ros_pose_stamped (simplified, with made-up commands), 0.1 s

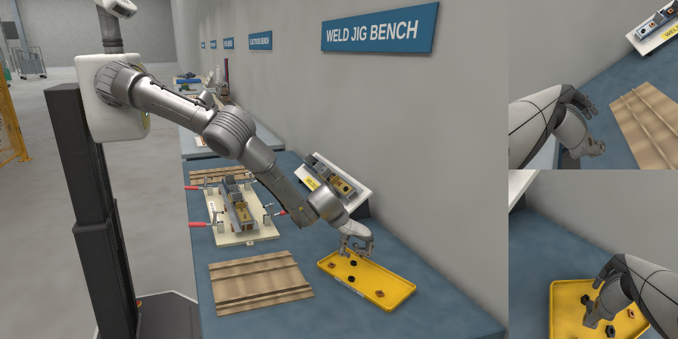R 727 -498 29, 0 0 -100, 97 -25 0, 14, tips 16 30 123, 18 72 123, 7 47 80, -11 43 72. L 492 500 187, 0 0 -100, -100 -8 0, 50, tips 13 -18 134, 26 -83 136, 7 -84 136, -11 -44 71. Base. Camera 247 -1246 649, 21 91 -36, 97 -23 -3
right_pose: {position: {x: 0.7265, y: -0.4976, z: 0.0288}, orientation: {x: -0.792, y: -0.611, z: 0.001, w: 0.003}}
right_gripper: {position: 0.0135}
right_thumb: {thumb_x: 0.0162, thumb_y: 0.0296, thumb_z: 0.1225}
right_index: {index_x: 0.0179, index_y: 0.0715, index_z: 0.1233}
right_middle: {middle_x: 0.0071, middle_y: 0.0471, middle_z: 0.0805}
right_ring: {ring_x: -0.0107, ring_y: 0.0434, ring_z: 0.0716}
left_pose: {position: {x: 0.4925, y: 0.4999, z: 0.1866}, orientation: {x: 0.736, y: -0.677, z: 0.000, w: 0.000}}
left_gripper: {position: 0.0497}
left_thumb: {thumb_x: 0.0132, thumb_y: -0.0177, thumb_z: 0.1343}
left_index: {index_x: 0.0260, index_y: -0.0834, index_z: 0.1356}
left_middle: {middle_x: 0.0069, middle_y: -0.0838, middle_z: 0.1356}
left_ring: {ring_x: -0.0107, ring_y: -0.0437, ring_z: 0.0713}
base: {forward: 0.0000, left: 0.0000, turn_left: 0.000}

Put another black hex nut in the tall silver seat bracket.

right_pose: {position: {x: 0.7255, y: -0.4968, z: 0.0091}, orientation: {x: -0.794, y: -0.608, z: -0.001, w: 0.001}}
right_gripper: {position: 0.0133}
right_thumb: {thumb_x: 0.0161, thumb_y: 0.0295, thumb_z: 0.1226}
right_index: {index_x: 0.0179, index_y: 0.0713, index_z: 0.1234}
right_middle: {middle_x: 0.0071, middle_y: 0.0471, middle_z: 0.0806}
right_ring: {ring_x: -0.0112, ring_y: 0.0430, ring_z: 0.0710}
left_pose: {position: {x: 0.4928, y: 0.4998, z: 0.1865}, orientation: {x: 0.736, y: -0.677, z: 0.000, w: 0.001}}
left_gripper: {position: 0.0495}
left_thumb: {thumb_x: 0.0127, thumb_y: -0.0180, thumb_z: 0.1343}
left_middle: {middle_x: 0.0069, middle_y: -0.0843, middle_z: 0.1356}
left_ring: {ring_x: -0.0103, ring_y: -0.0433, ring_z: 0.0706}
base: {forward: 0.0000, left: 0.0000, turn_left: -0.001}
